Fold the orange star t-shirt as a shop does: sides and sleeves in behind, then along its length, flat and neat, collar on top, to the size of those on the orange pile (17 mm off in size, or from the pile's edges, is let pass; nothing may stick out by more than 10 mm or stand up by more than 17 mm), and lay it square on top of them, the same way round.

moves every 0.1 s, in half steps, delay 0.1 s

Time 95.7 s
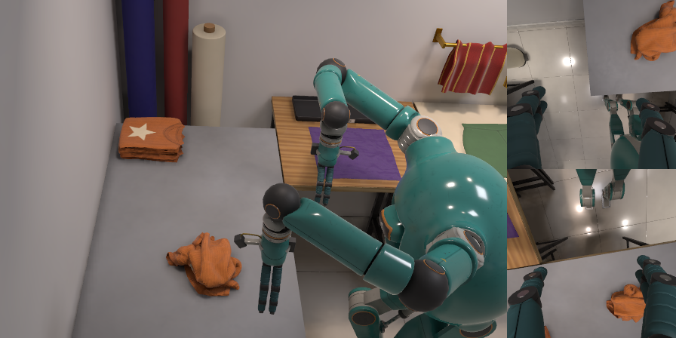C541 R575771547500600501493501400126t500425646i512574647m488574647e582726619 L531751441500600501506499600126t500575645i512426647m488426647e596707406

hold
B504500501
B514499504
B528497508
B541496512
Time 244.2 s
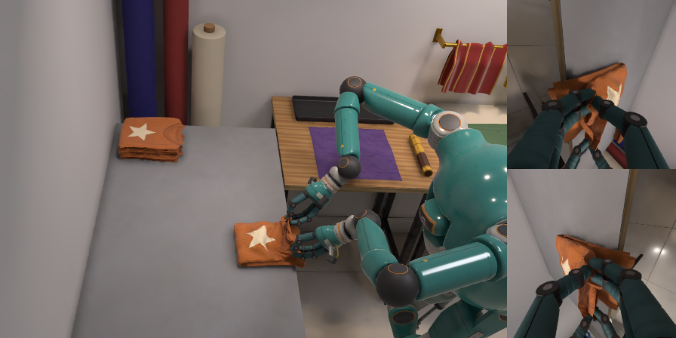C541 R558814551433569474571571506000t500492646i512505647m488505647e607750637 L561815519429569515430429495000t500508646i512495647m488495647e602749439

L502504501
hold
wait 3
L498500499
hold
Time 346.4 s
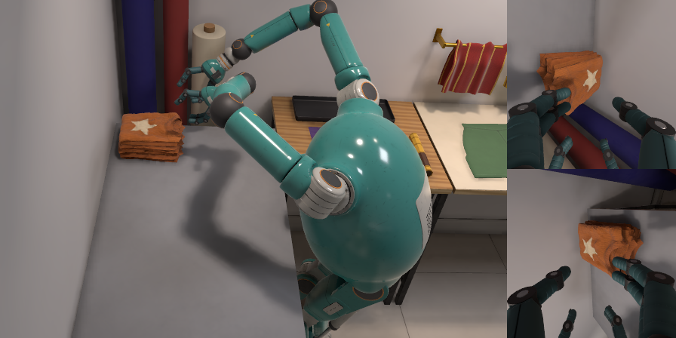C541 R470777664424560475561579503060t500461645i512538646m488538647e578705679 L471778633422560517438421497060t500539645i512462646m488462647e504720552

R516510501 L518510501
R535522502 L535522502
R543526503 L543528503
R543526503 L543528503
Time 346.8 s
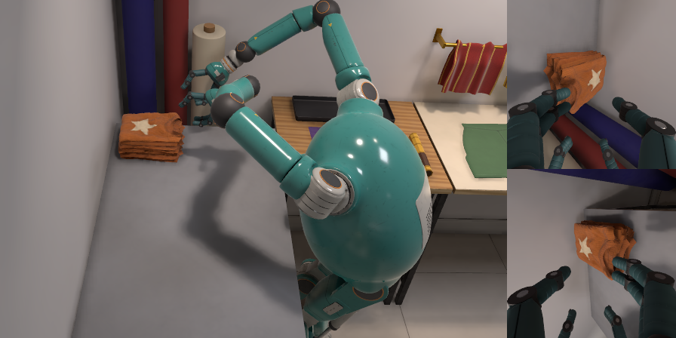C541 R475780665424560475561579503060t500461645i512538646m488538647e581706681 L476781633422560517438421497060t500539645i512462646m488462647e505721554

R542526500 L541526502
R537524501 L539526503
R523514501 L523516501
hold
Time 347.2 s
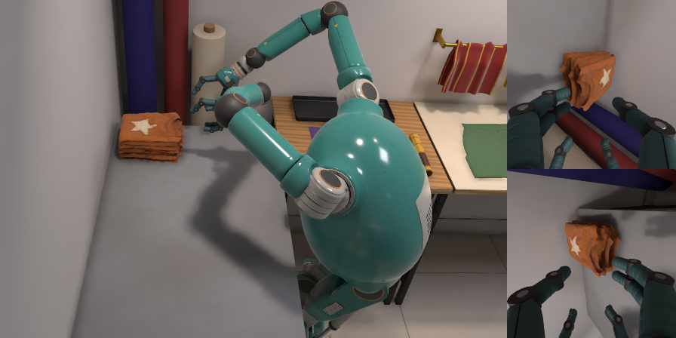C541 R483785665424560475561579503060t500461645i512538646m488538647e588709684 L485787634422560517439421497060t500539645i512462646m488462647e507723557

R500500500 L500500500
hold
R502500501t500496500i500504500m500504500 Lt500504500i500496500m500496500
R506498500t500487500i500513500m500513500 L505496497t500513500i500487500m500487500
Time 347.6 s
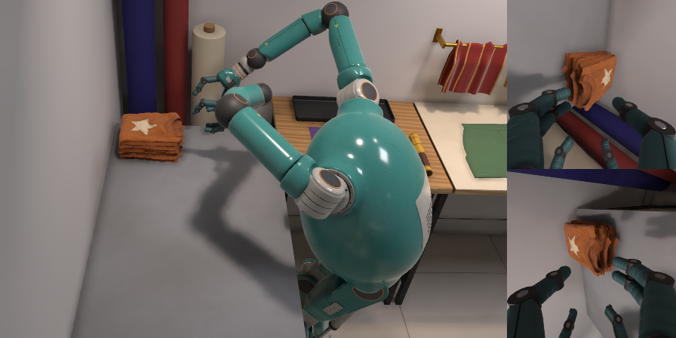C541 R483786665424560475562579503060t500461645i512538646m488538647e589709685 L485787634422560517439421497060t500539645i512462646m488462647e507724558

R511496497499502502500t500480500i500520500m500520500 L510494495500502500500t500520500i500480500m500480500
R514496496499504502500t500474500i500525500m500524500 L511494493501502502500t500526500i500475500m500475500
R516496496t500476500i500525500m500525500 L511496493501502502500t500525500i500480501m500480501
R513496500502502501500t500484499m500517499 L510496495499502502500t500516500i500487500m500486500
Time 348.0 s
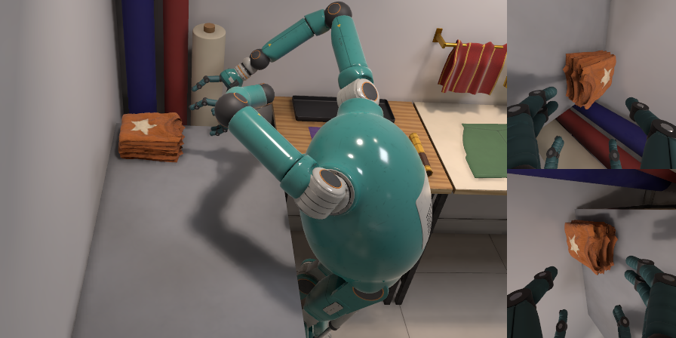C541 R486785664423559476561579502109t500436646i512562647m488562647e592709685 L487786632422559518439421497109t500564646i512438647m488438647e507723557

R513496500502504501500t500493500 L510496495499502502500i500492499m500492499
R513494498t500498500i500501500e523508507 L510496495i500495499
R512494495499502502500e526518510 L510496495500502500500
R518492501501504502500e534518511 L511502493498502499500
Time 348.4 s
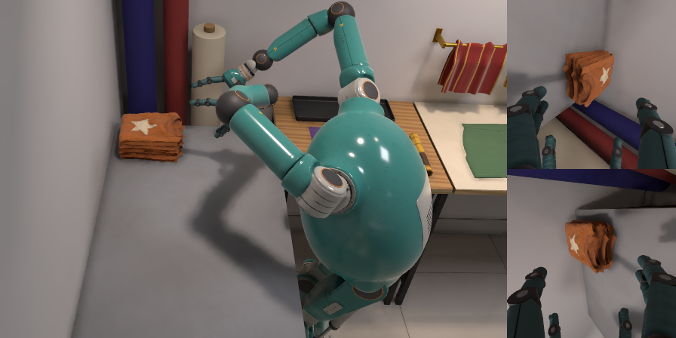C541 R488787663423560477561579501126t500425646i512574647m488574647e594709686 L489785631421559519440420498126t500576646i512427646m488427647e508720557

R515468500e543508511 L511484497501502504500m500499500
R520484498501506502500e538518512 L512496493499502502500
R518486497501506504500e538522512 L512494493499502502500
R515494498e531520509 L511494493499502502500
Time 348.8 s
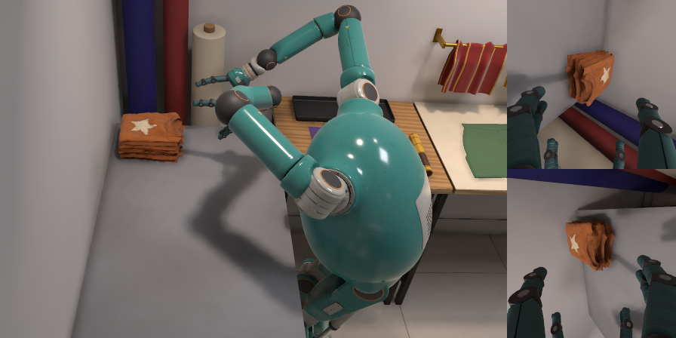C541 R491782663421558478559581501126t500425646i512574647m488574646e600713688 L492783630421558520441419499126t500576646i512426646m488426647e507720556

R513500498499504502500 L511500493500502500500
R512492495 L510492495501502502500
R516494496501502502500 L512496495499504502500
R514494496501502502500 L512496493
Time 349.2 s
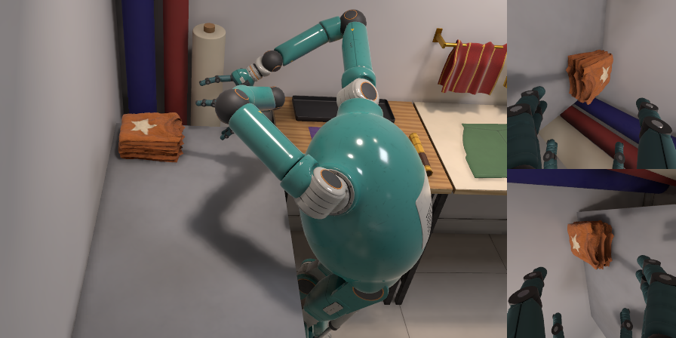C541 R495782662420556480558582499126t500425646i512574647m488574646e606717690 L494782629420556522442418500126t500576646i512426646m488426647e507719556

R513496498499502502500 L511494493499502502500
R513494498499502502500 L510494495
R514494496499502502500 L510496495502502501500
R514496496 L512496493502502501500
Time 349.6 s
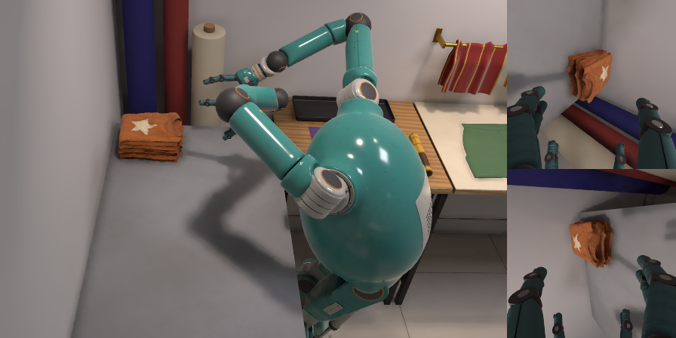C541 R498780661419555482556583498126t500425646i512574647m488574646e611720690 L496781627420556523443418502126t500576646i512426646m488426647e508717555

R514496496500502500500 L512494493499502502500
R511496497 L507496496e508488502
R504498499499502502500e508508502 Le504492501
L502500499
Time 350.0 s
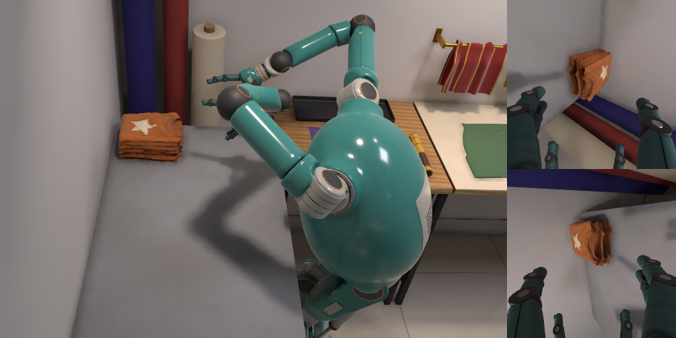C541 R500779661418555483556583497126t500425646i512574647m488574646e615721690 L498780626420555524444417502126t500576646i512426646m488426647e508716555

hold
L500498500
hold
hold
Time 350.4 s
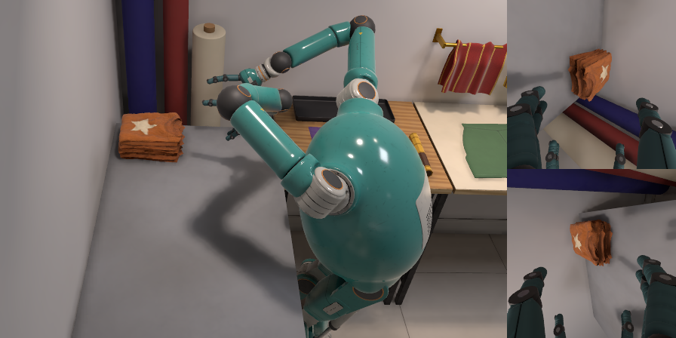C541 R500779661418554483556583497126t500425646i512574647m488574646e615722690 L499780626420555524444417502126t500576646i512426646m488426647e508715555

hold
hold
hold
hold
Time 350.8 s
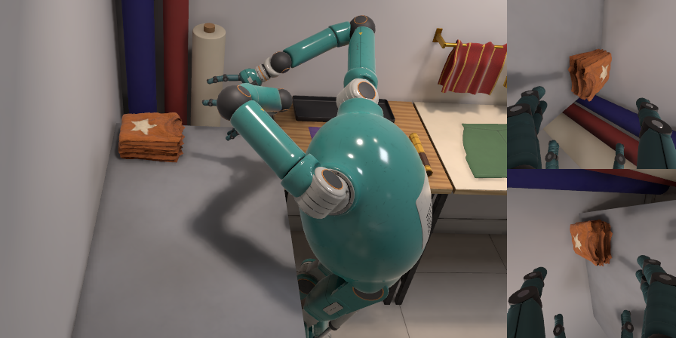C541 R500780661418554483556583497126t500425646i512574647m488574646e615722690 L499780626420555524444417502126t500576646i512426646m488426647e508715555

hold
hold
hold
hold
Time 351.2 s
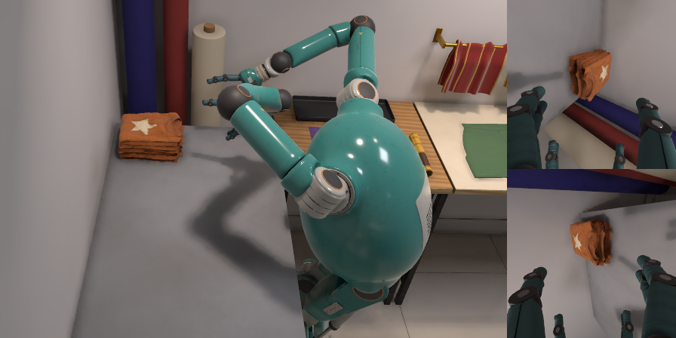C541 R500779661418554483556583497126t500425646i512574647m488574646e615722690 L499780626420555524444417502126t500576646i512426646m488426647e508715555

done
